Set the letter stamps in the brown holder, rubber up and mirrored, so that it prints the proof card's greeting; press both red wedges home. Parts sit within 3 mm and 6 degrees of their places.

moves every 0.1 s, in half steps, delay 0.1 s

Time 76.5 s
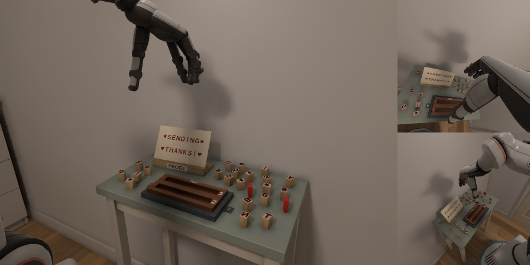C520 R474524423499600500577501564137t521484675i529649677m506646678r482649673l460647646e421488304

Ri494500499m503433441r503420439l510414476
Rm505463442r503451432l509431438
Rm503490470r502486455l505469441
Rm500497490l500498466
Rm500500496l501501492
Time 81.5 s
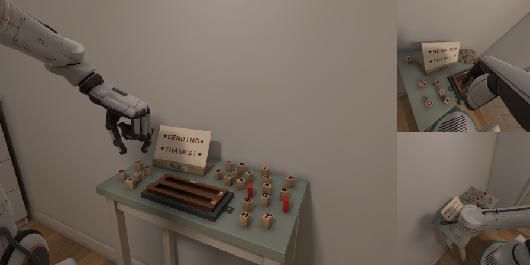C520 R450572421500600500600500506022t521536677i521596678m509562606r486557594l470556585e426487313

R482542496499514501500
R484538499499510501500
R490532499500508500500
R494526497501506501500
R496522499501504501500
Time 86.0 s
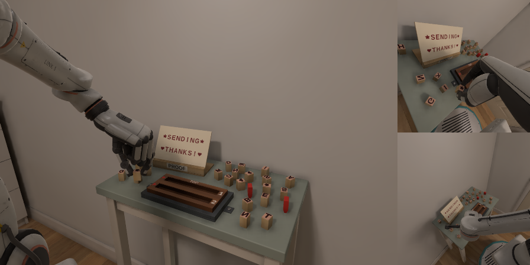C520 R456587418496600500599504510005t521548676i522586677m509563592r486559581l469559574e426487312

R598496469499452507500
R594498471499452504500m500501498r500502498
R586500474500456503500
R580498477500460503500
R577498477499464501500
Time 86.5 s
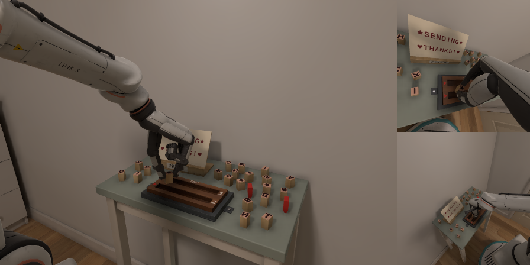C520 R480586411490599494585512552006t522548676i522586677m509564589r486561579l469559573e419488304

R572500480497468500500
R569500480497468500500
R569500480497466503500
R570498478497466503500
R566500480496468502500
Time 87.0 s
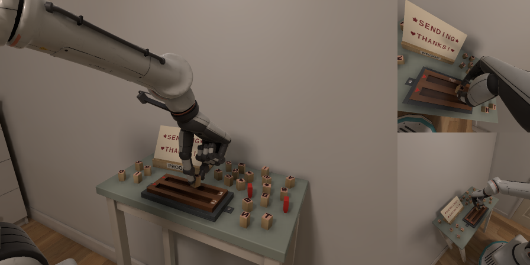C520 R499586406489599488563516576006t522548676i522586677m509564589r486561579l469559573e421487313

R556500481497472500500
R538500486499482499500
R518500492499490499500
R506500497
hold
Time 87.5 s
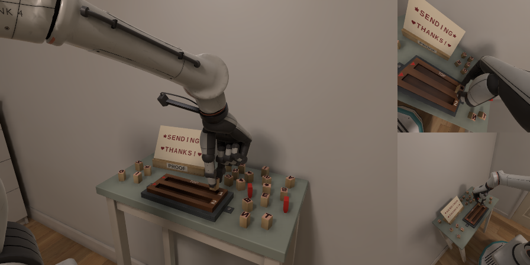C520 R508586403491598485550518585006t521548676i522586677m509564589r486561579l469559573e426486318

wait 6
R499498499
hold
hold
R499500499
R500504500501500501500
R499506501
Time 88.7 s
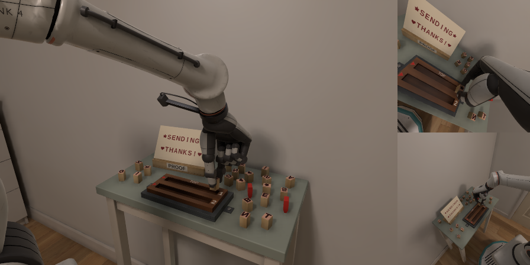C520 R508586403491598485551518584006t522548676i522586677m509564589r486561579l469559573e426486318

R500508503501500501500
R500510503
R500510503503500500500
R500508503
R500508500504500498500
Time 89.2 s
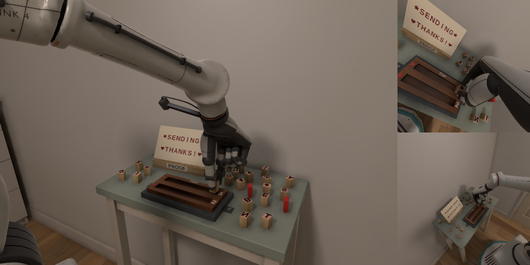C520 R508589404490599486550517585006t522548676i522586677m509564589r486561579l469559573e427486319

R498508496510500495500
R497506492517500491500
R494504486521500487500
R494504486518500490500
R497504492510500495500
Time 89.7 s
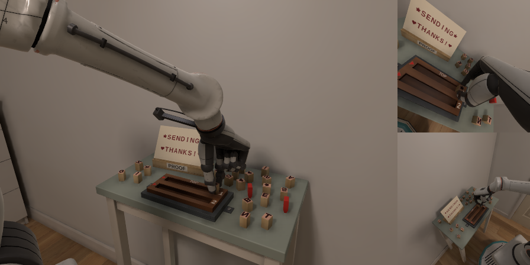C520 R508591403498600499551502586006t522548676i522586678m509564589r486561579l469559573e421487314

hold
hold
hold
R501500499t500508498i502491498
Rt500503499i501497499
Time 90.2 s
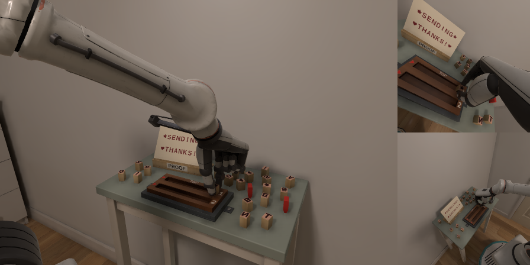C520 R508592403499600502551499586006t522548676i522586678m509564589r486561579l469559573e421487314

Rt500499500i500501500
R499498499t500499500
Rt500498500i499501500
R499494499t500498500i499502500
R500486500t500496500i499504500
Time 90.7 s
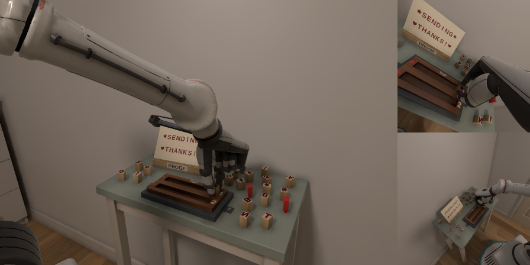C520 R508592403499600502551499586010t521545676i522589678m509564589r486561579l469559573e420487314

R500474500i500502500m500499502r500499502l500499502
R503456500500502500500t500492500i500507500m500500503l500500504
R510446507500504500500i500505500m500498510r500497508l501497507
R526460525499514499500m500499506r500498506l501499504
R545482543499526499500m499499510l501497505
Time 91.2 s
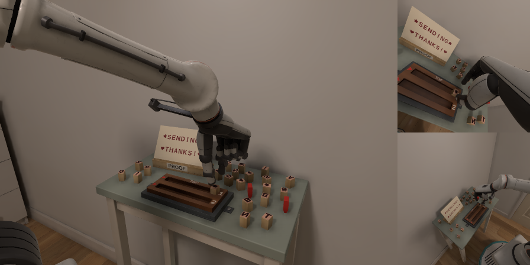C520 R509582404499600502553499585021t521537676i522596678m509562596r486558585l469557578e418487313

R562496556500532500500m499500507r500500503l501498504
R571498565500536500500m500500507l501498504
R574502567500540497500r500500503l501500503
R573508569500540497500r500500503
R560522556500532497500r500500503
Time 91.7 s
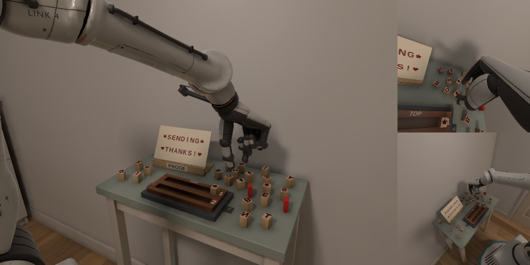C520 R527581421498600500578501562022t521536676i522597678m509561605r486558591l470555584e433487325

R539538537500522497500
R517540516501510496500r500499502
R506528503
R500514497
R499504499501500499500
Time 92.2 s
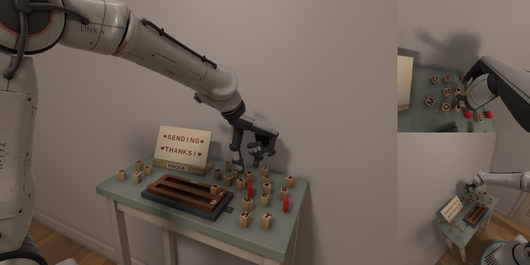C520 R535590428500600500586500551022t521536676i522597678m509561605r486557594l470555584e443490336

hold
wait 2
R500500497t500499500
R501504499t500503500i500496500m500500499r500501498l500500499
R503506500t500502500i500498500m500500501r500501500l500500501
R503508500i500498500m499500500l500501500
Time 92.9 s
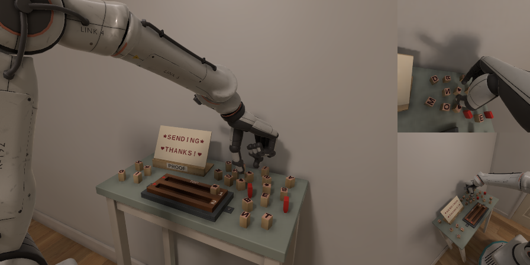C520 R535590428500600500586500551021t521537676i522596678m509561605r486557593l470555584e443490336

R501508499t500503500i500497499m500500497r500500497l500501498
R500508497t500499500i500499500m500501500r500499500l501500500
R500508497t500502500i500497500m500500499r500500499l500500499
R499508499t500499500i499502500m500500502r500500502l500499501
R499508499t500503499i500498499m499500500r499500500l500500499
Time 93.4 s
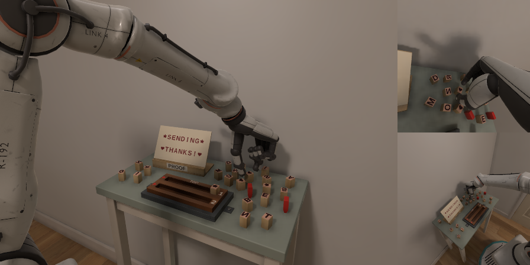C520 R536593428500600500586500551018t521539676i522593678m509562604r486557593l470556584e444490337

R499508499t500501500i500498500m500500502r500500501l500500501
R500508497t500506501i500493501r500500501
R500508497500498500500t500509501i500491501
R499508499t500504500i500496500
Rt500504499i501495499m500500498r500500498l501500498
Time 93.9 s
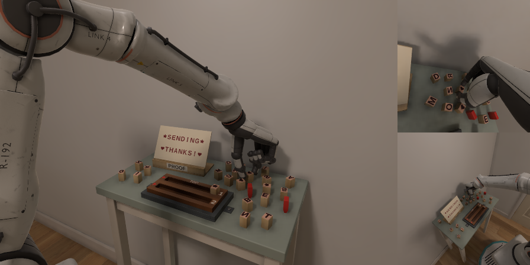C520 R536596428500600500586500551008t521545677i522587679m509561605r486557594l469556584e445491338

Rm500500496r500500496l501501496
Rt500505499i500495499m500499495r500500496
Ri500496499m500500495r500500496l500501497
R500496497t501506498i501495498r500501497l500500498
R500486497t501510497i501491497m500500496r500501497l500501497
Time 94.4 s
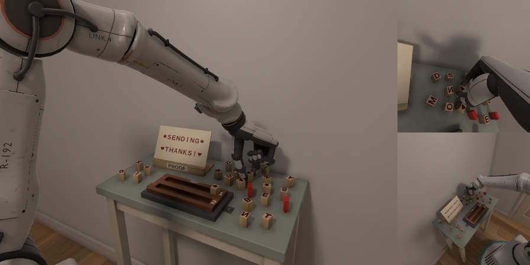C520 R536596428500600500586500551006t521546677i522585678m509561600r486557589l470557580e445491338

R497472494500498500500t501512497i501489497m500500496r500501496l501501497
R484450482499490501500m500500496r499501496l501501497
R469434468497482503500i502489497m500500496r499501496l500501497
R453442453497472503500m500500496r499501496l500501497
R442462442496462507500m500500496l500501497
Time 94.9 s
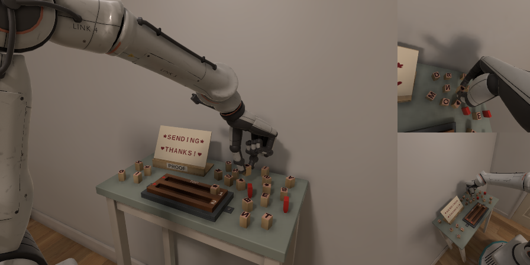C520 R532587425499600499582501557006t521547676i522585678m509562594r486558583l470558575e440489332

R430480431495458509500m500501497r500502498
R421490423493456507500
R416498420493462507500m500502498r500502499
R416500420495476506500
R427510431497488506500
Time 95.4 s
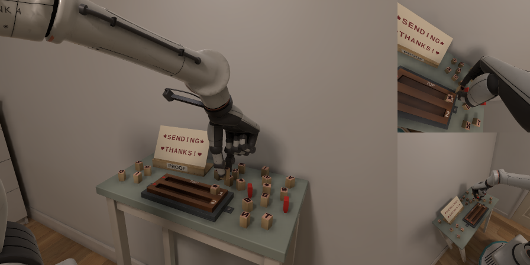C520 R510581404496600494553507584007t521547676i523585678m510564589r486561580l469559573e420487313

R449526452
R472534474
R490528488497500503500
R498516496
hold
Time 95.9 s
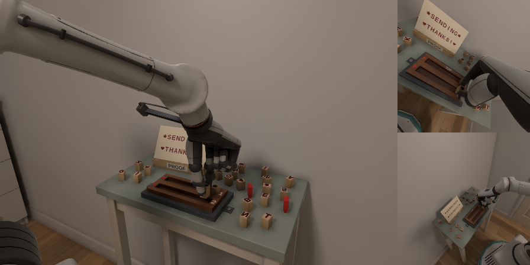C520 R501587395495600493551508586007t521547676i523585678m510564589r486561580l469559573e414488309

hold
R499500499
hold
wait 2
R503502497
R506504497501502499500
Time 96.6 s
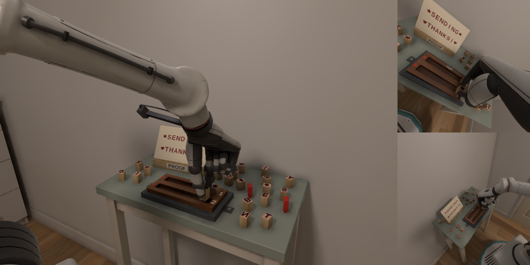C520 R501588395495600492550509586007t521547676i523585678m510564589r486561580l469559573e414488309

R507506496504504498500
R504506496t502511497
R501504499
R501502501
R502502504
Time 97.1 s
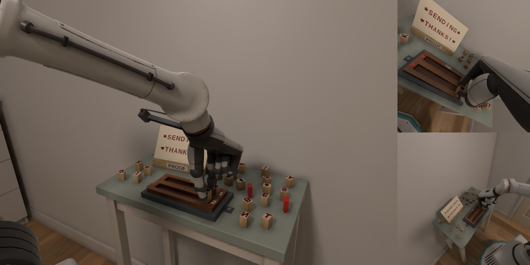C520 R502590394495600494552507585007t522547676i523585678m510564589r486561580l469559573e414488310

R501504501503500497500
R498508496507500496500
R497506492511500494500
R497504492511500494500
R498502493507500496500
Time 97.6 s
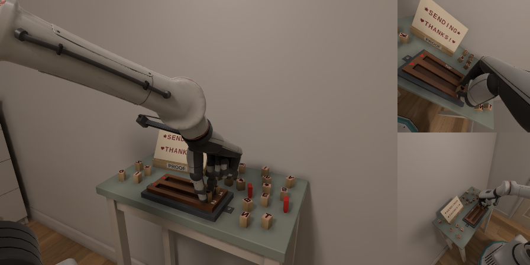C520 R502591395498600499552502585007t522547676i523585678m510564589r486561580l469559573e413488309

R501502496
hold
hold
Rt501509498i501491497
R499500499t500503499i500497499
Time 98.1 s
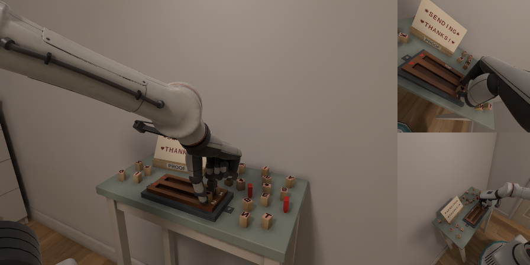C520 R502592394500600502552498585007t522547676i523585678m510564589r486561580l469559573e411488308

Rt500499500i500501500
Rt500499500i500501500
R500498497t500498500i500501500
R498494496t500498500i500502500
R498486496t500495500i499506500m500499502r500499501l500499501
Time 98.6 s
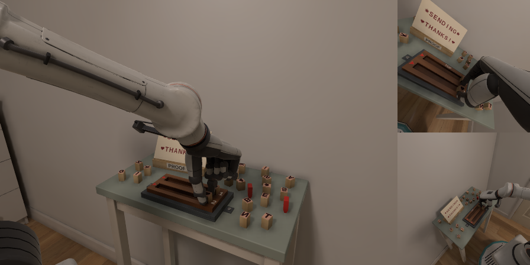C520 R502592394500600502552498585010t521545677i522588679m510564589r486561580l469559573e411488308

R500478497t500498500i499503500m500498504r500499502l501498503
R501468499t500493500i499506500m500497506r500500505l501498505
R504464498i500505499m500496507r500499505
R515474493500504500500m499500509r500495506l501497505
R532488484500506500500i500502500m499501507r500497506l501497504
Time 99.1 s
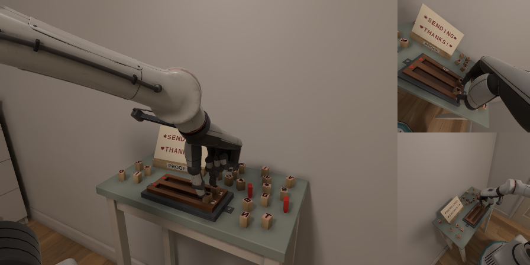C520 R503584393500600502553498585020t521537677i522596678m509560598r486558587l469556578e408489306

R556498470499508501500m499502505r500498505l501498504
R577500460497512500500m500500503
R588500454497516500500m500500503r500500503l500501502
R592500452499516499500r500501502
R588504454499514499500m500501502r500501502l500501502
